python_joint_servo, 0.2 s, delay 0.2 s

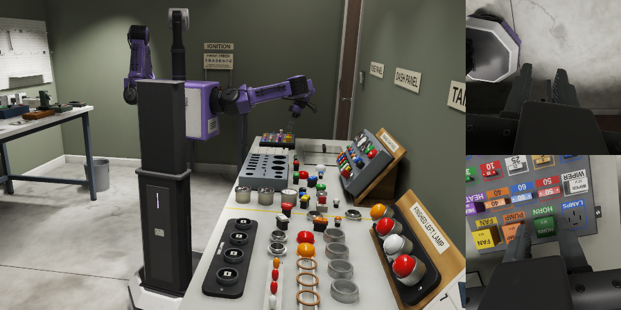R joints 133 69 37 85 -25 -97 -66, 496 -420 94, -6 33 -94, 98 18 0, 35. L joints 168 2 -26 123 18 -53 75, 385 394 131, 0 0 -100, 100 0 0, 28. Torso joints 710. Base. Camera -1445 -836 520, 89 34 -29, 36 -93 1
right.servo_j([2.318, 1.197, 0.653, 1.487, -0.436, -1.692, -1.149])
right.gripper.move(0.035)
left.servo_j([2.934, 0.041, -0.450, 2.143, 0.318, -0.927, 1.316])
left.gripper.move(0.028)
torso.move(0.710)
base.move(0.000, 0.000, 0.000)

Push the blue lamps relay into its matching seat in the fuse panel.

right.servo_j([2.667, 1.438, 0.532, 1.590, -0.628, -1.810, -0.547])
right.gripper.move(0.038)
left.servo_j([2.933, 0.041, -0.449, 2.142, 0.318, -0.927, 1.316])
